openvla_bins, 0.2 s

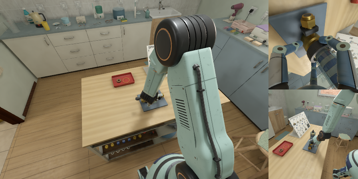R 132 54 820, 22 10 97, 34 -94 1, 72, tips 0 -42 147, 40 2 144, -43 28 148. Base. Camera 1553, 0 -63 -77

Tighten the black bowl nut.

127 128 128 127 136 138 98 128 128 128 129 129 128 128 127 128 128 128 128
